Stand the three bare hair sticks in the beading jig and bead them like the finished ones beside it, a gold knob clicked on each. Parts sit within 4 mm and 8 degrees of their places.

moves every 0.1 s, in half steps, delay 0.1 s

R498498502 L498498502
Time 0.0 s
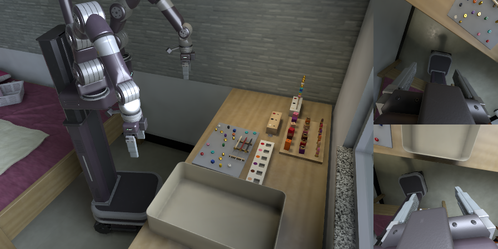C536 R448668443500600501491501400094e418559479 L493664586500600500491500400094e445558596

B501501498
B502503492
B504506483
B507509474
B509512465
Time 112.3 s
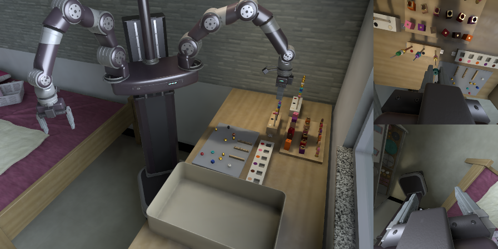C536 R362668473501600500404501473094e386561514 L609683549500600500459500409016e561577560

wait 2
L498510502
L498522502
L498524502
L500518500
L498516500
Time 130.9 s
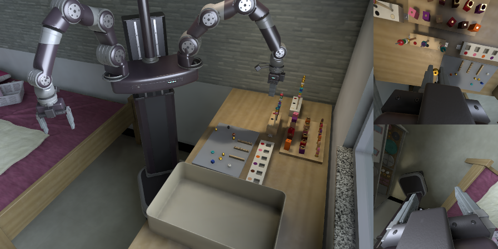C536 R362668473501600500404501473094e386560514 L604683558499600500459500409016e560573565

L556502524
L529500514
L508498505
hold
hold
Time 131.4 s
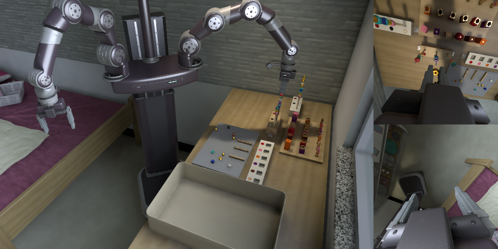C536 R363668473501600500404501473094e386560514 L617683564500600500459500409016e566580568

hold
hold
L498498500
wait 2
Re505508508 L496510500
L496522500
L496524500
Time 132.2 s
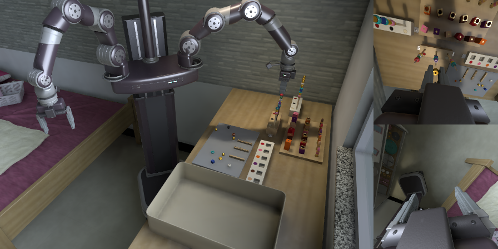C536 R362668473501600500404501473094e386561514 L617684564500600500459500409016e566580568

L500518500
L498518500
L498514502
L498506502
hold
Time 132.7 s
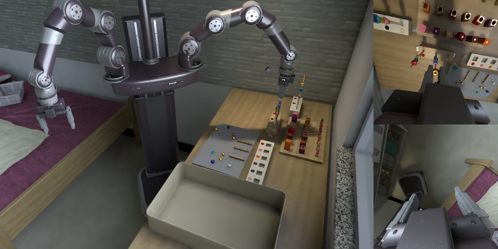C536 R362668473501600500404501473094e386561515 L617690564500600500459500409016e567584568

hold
L498514500
L498530500
L496534500
L496528500500500500514
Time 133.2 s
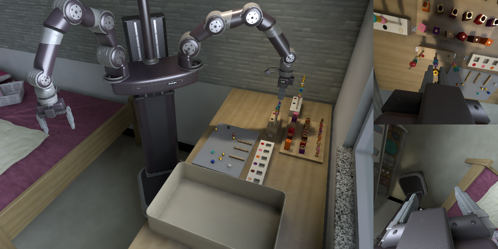C536 R362668473501600500404501473094e386561515 L616693564500600500459500409016e568587568

L496516500
hold
hold
L494496504
L471492514
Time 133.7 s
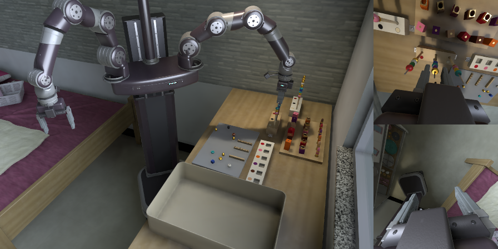C536 R362668473501600500404501473094e386561515 L616697564500600500459500409030e569589568

L443486520
L422492500500504498500
L410504471500506500500
L410516445500508500500
L414522430500510502494
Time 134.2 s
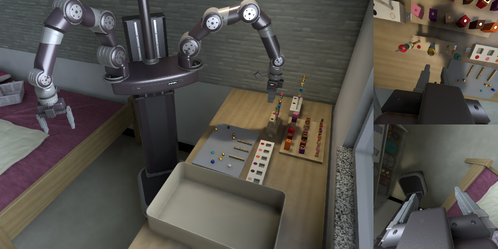C536 R362668473500600500404500473094e386561515 L602696563501600500457500410030e564581567

L416524426500510502500
L418524426500510500500
L416524428498510500500
L416524428498510502500
L418524428498510502500
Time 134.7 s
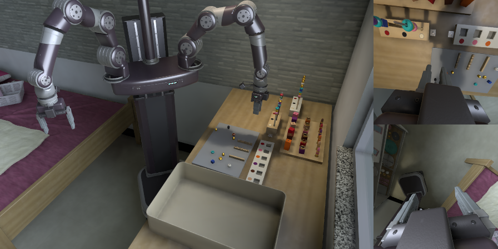C536 R362668473500600500404500473094e386561515 L581703544501600501450501414024e557580552

L416524424498510500500
L416524424498510500500
L416524426500510500500
L418526426500510502500
L418526426498510502500
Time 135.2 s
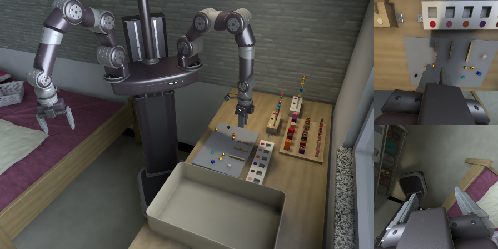C536 R362668472500600500404500473094e386561515 L560709525501600501442501418024e548584534

L418526428498510500500
L418524428498510500500
L420524424500510500500
L422528426500510500500
L422540428498508500500
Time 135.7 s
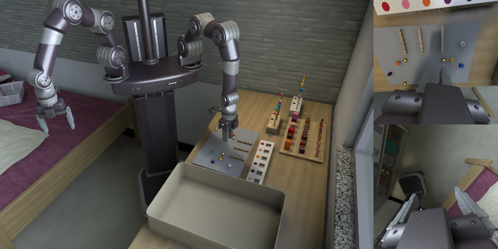C536 R362668472500600500404501473094e386561515 L539716506500600501435500424024e532590516

L429550435498504500500
L444548450
L459540463
L479522482
L493508492
